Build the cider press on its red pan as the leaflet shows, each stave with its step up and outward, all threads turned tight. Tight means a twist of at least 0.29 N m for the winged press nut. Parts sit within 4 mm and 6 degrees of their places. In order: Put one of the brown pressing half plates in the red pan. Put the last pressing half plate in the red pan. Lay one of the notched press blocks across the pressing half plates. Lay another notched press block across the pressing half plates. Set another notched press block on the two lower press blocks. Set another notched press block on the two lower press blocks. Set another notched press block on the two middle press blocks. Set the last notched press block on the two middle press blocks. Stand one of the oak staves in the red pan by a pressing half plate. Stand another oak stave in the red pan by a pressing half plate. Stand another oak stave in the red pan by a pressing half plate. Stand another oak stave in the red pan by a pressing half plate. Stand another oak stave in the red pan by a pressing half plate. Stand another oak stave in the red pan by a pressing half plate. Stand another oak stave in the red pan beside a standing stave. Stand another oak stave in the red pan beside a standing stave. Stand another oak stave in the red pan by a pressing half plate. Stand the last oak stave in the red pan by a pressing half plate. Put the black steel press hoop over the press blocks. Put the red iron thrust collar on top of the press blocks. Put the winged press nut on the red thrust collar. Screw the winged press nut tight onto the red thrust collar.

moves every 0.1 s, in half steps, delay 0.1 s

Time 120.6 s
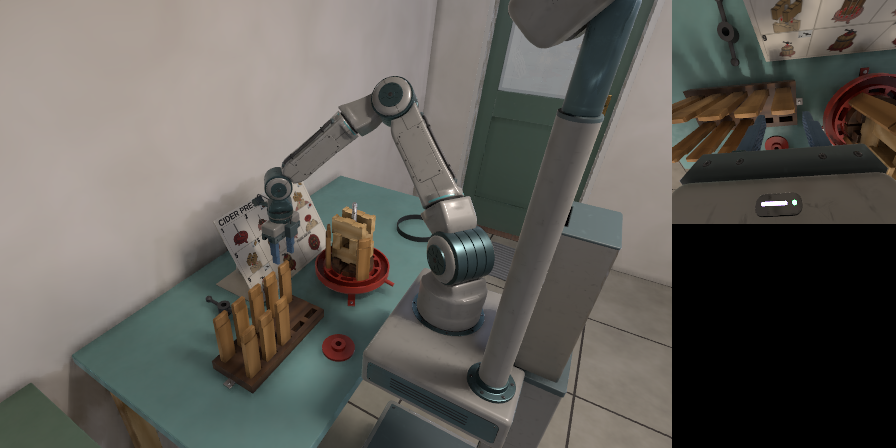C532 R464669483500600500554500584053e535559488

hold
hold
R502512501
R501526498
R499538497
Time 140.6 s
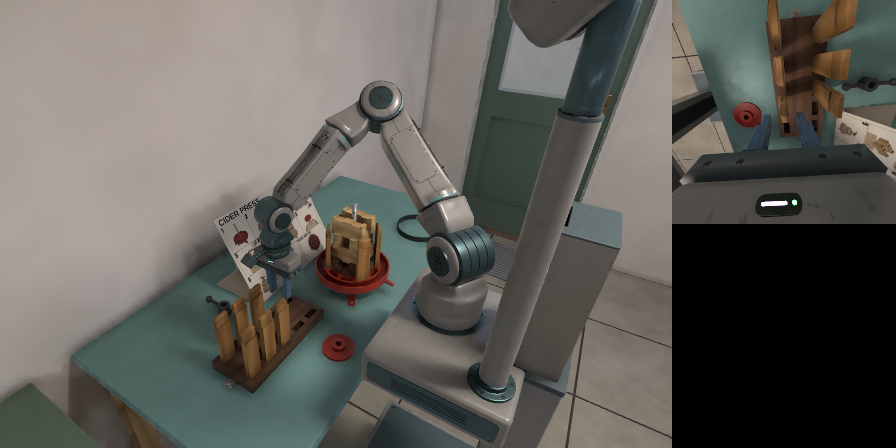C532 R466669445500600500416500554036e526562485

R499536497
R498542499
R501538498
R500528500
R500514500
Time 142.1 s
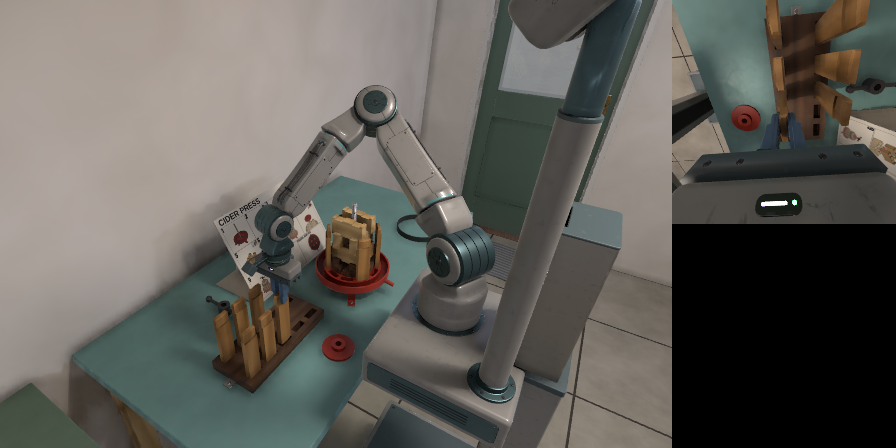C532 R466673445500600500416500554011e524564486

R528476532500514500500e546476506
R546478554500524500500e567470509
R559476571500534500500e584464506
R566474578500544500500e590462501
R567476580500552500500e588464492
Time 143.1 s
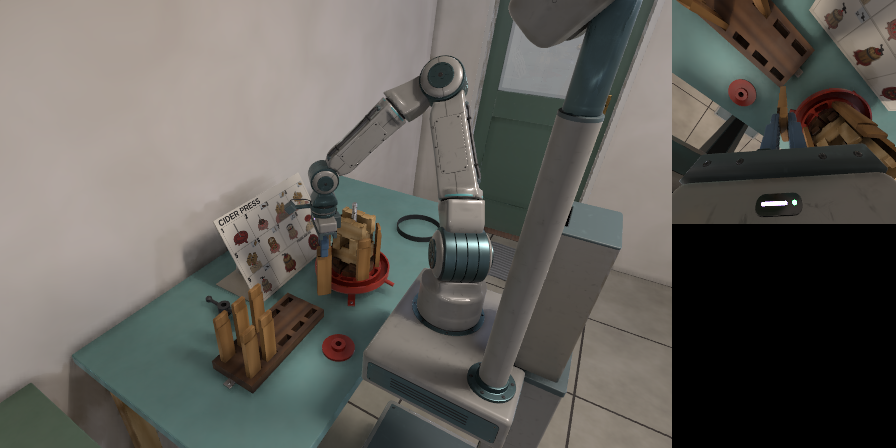C532 R495661480500600500481500598011e561547482

R565488579500556500500e554488482
R557492571500544500500
R547496557501534498500
R528506536501520498500
R513514519500510500500
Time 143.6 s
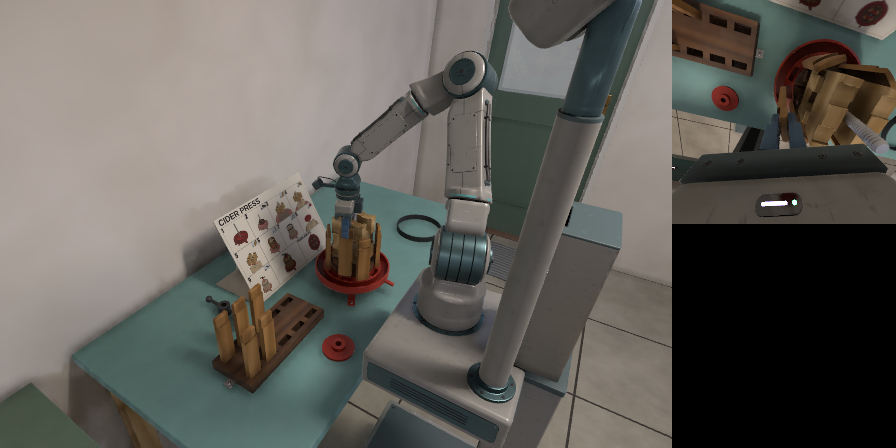C532 R510659498500600500523500597011e573544477

R504522508
R501522503
R500514500
R500506500
hold
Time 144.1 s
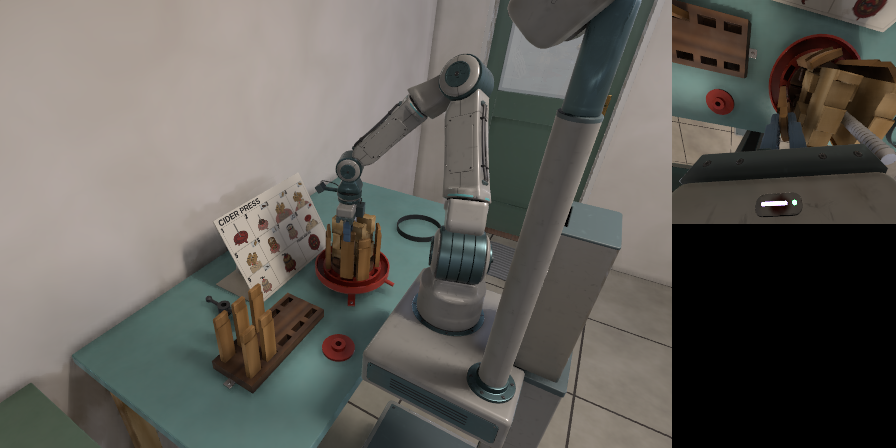C532 R511664500500600500526500597011e573546480

hold
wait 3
R499504504
R498508506501500498500
R499508504
R499504502
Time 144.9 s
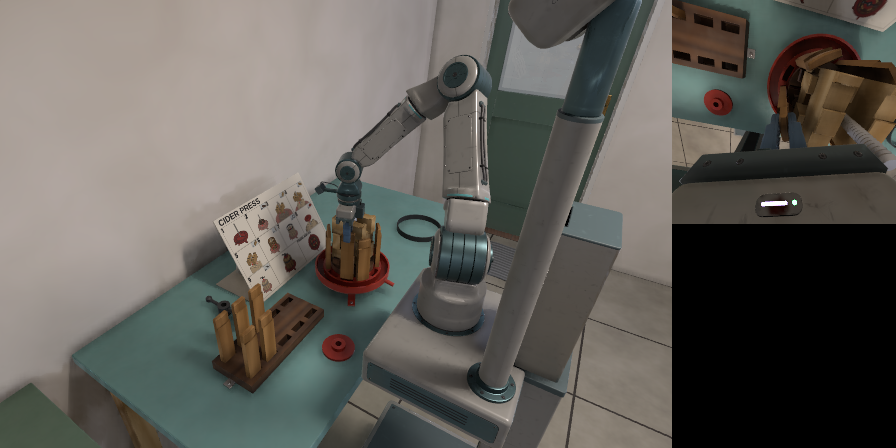C532 R510665501500600500526500597011e572546481

R500506500
R500512500
R500516500
R500520500
R501522498
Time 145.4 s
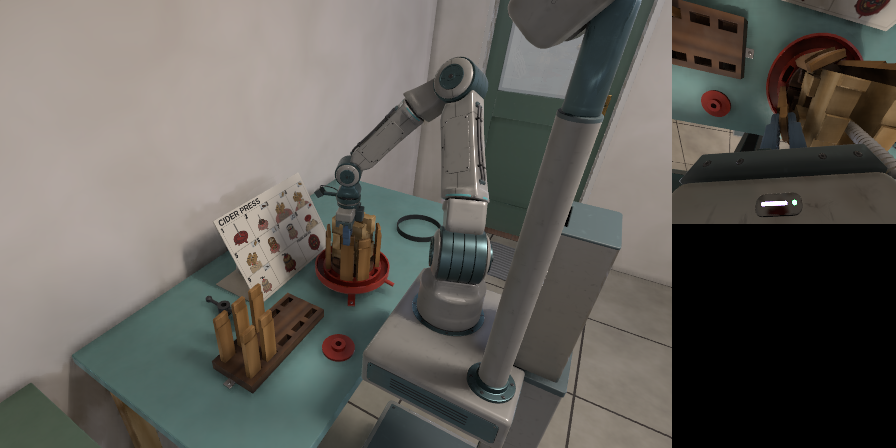C532 R510668501500600500526500597011e571548483

R500522500
R500512500
hold
hold
hold
R500504500500500500510
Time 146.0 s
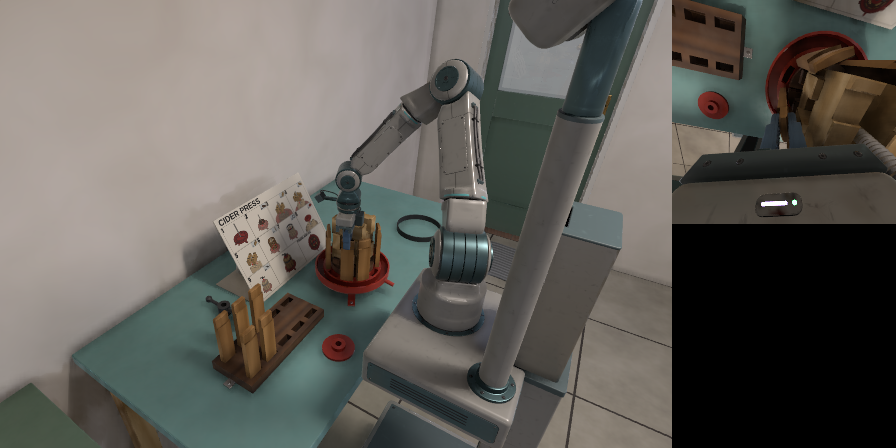C532 R510671501500600500526500597011e569549485

R500504500500500500509e503504505
Re505504506
R500498500
R500488500
R500472500
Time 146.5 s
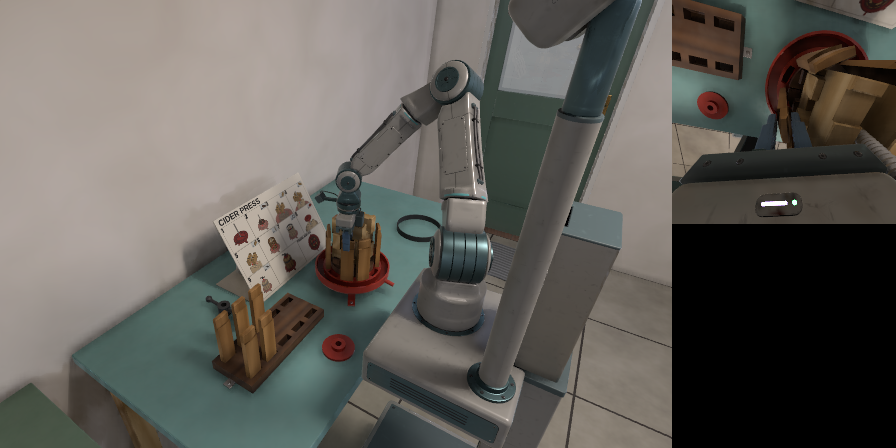C532 R511672501500600500526500597020e569550486

R500460500
R500454500
R489462494500496500500
R476478484500486500500
R455490469500474500500
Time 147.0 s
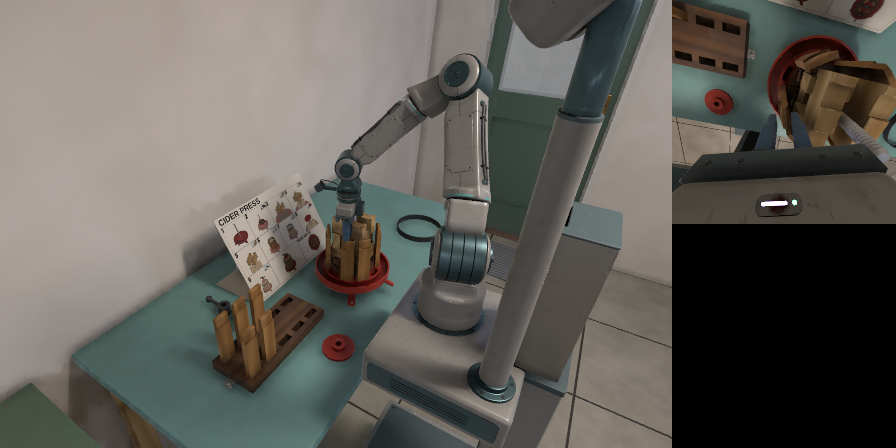C532 R510662500500600500525500597020e572545480

R433492454500460500500e467514519
R419494445500448500516
R411496442500440500500
R408500439500434500500
R408504439499430502500e432540535
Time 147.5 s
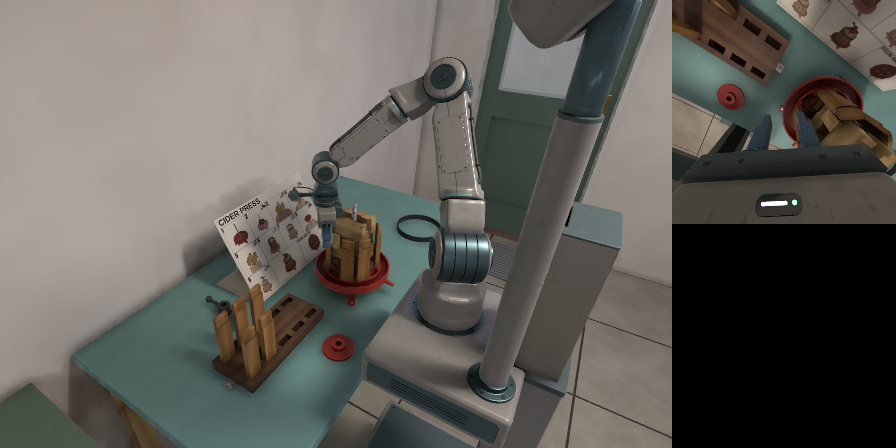C532 R494660490500600501491499600035e562549484

R410508440499432502500e428546534
R410510440500440500500e419546525
R409510437500450500500
R409510435500458500500
R414510439500466500500
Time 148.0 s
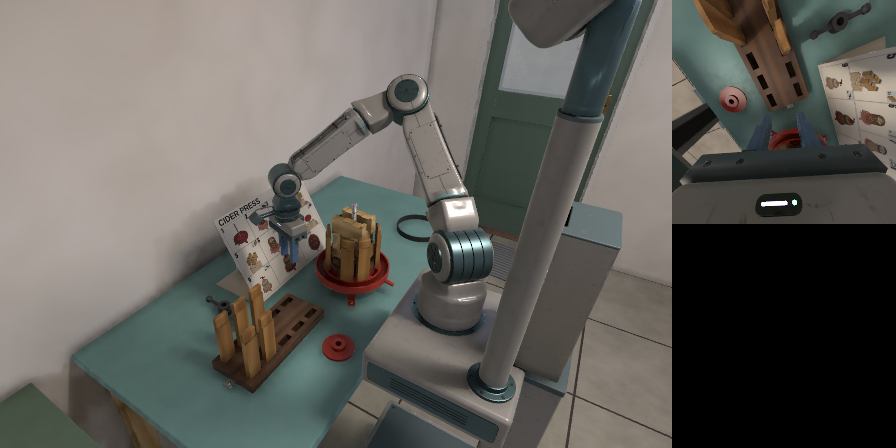C532 R467662472500600500433500574036e541560491

R420510443499470502500e421540492
R435510454499476502500e437536493
R457512470500484500500e456526492
R478518485
R492526493499498502500
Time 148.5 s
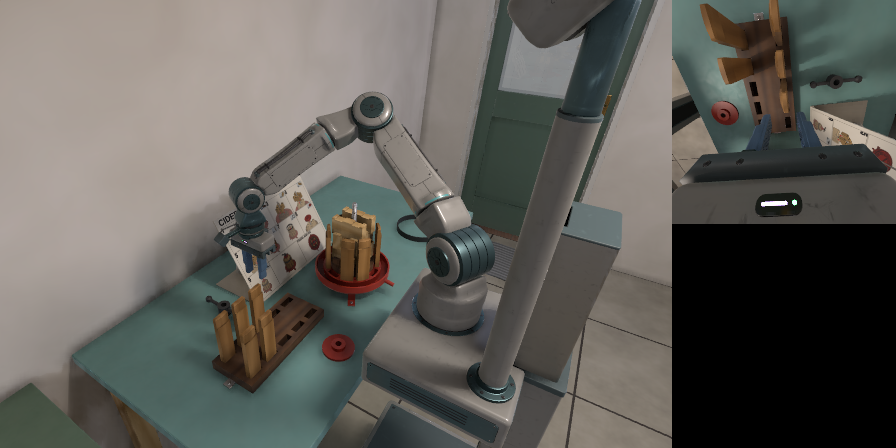C532 R448665458500600500416500555036e522569489

R498524499
R500514500
hold
hold
hold
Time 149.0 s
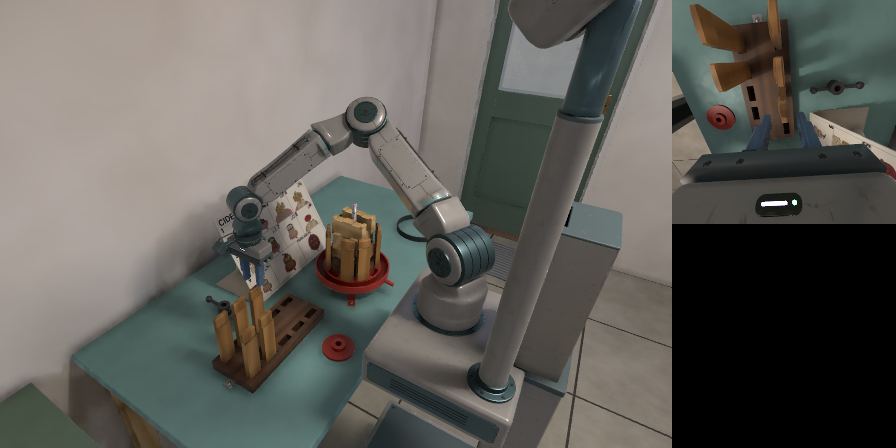C532 R447669457500600500416500554036e519572489

R500512500
R501524498
R499538497
R499542497
R500538500
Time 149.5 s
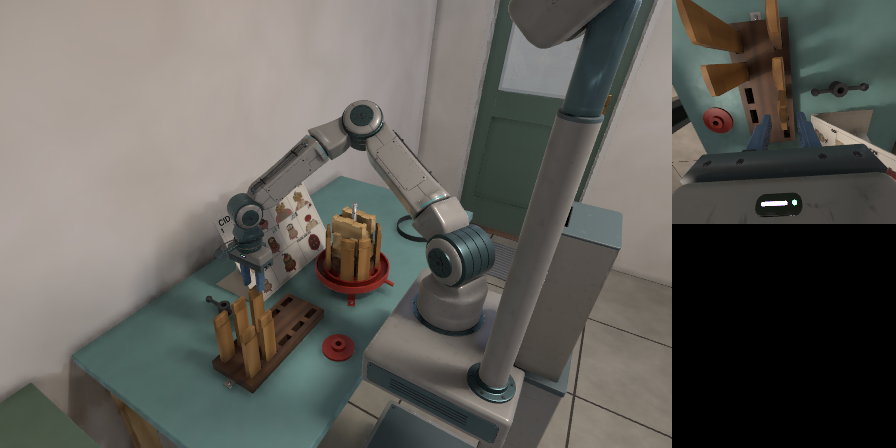C532 R447674457500600500416500554036e517574489

R502526501e492518506
R502514501
R500506500500500500464
hold
hold
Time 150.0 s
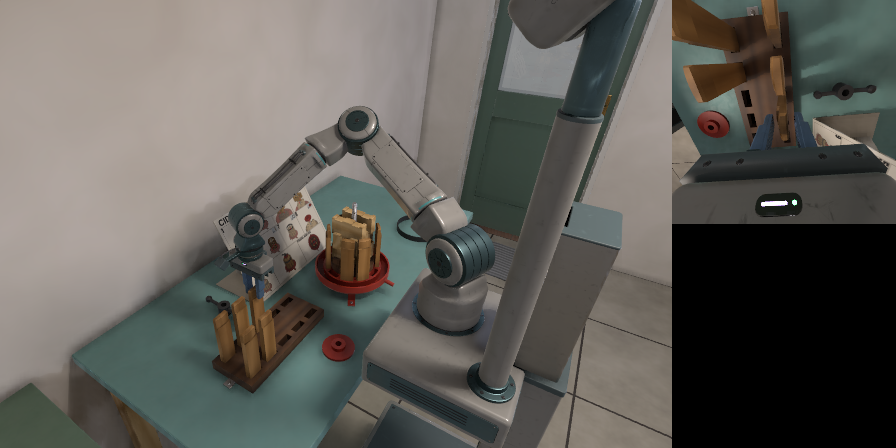C532 R447680457500600500416500554014e515578490

hold
R500496500
R500482500
R500466500
R502458501
R503456503500504500500
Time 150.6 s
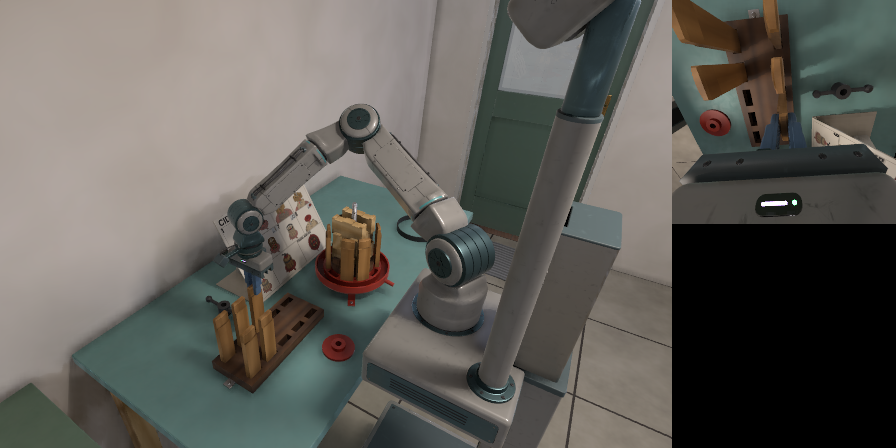C532 R447677457500600500416500554011e516576490

R510462509500514500500
R522470522500526500500e530474503
R538470537500544500500e546466506
R551468552500558500500e560456502
R560468561500566500500e568452497
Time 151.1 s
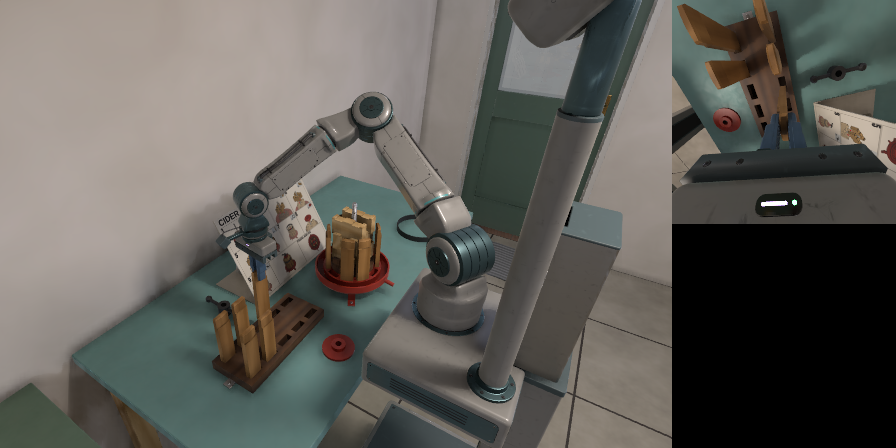C532 R451667462500600500428500570011e524568489

R567472567501570498500e572452491
R570476570500572500500e571454489
R572480571500572500500e569458486
R572484569498572499500
R572488569498572499500
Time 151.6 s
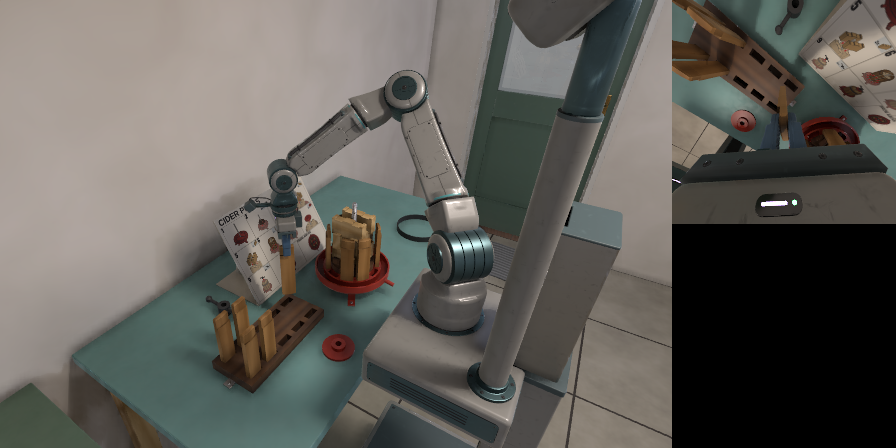C532 R467661478499600500479499598011e543555487

R573490567501570498500
R573494567501570498500
R572496565501570498500e543480482
R569498562500568500500e538484485
R558502550500558500500e529486488
